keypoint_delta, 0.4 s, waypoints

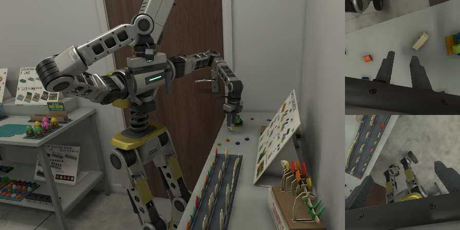R -90 232 847, 0 100 0, -90 0 -44, 110. L 259 582 1390, -10 99 13, 75 -1 66, 29. Base. Camera 651, -3 34 94, 100 10 0

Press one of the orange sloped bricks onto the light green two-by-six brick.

R500500500 L458522445505504484540503458 B500500500
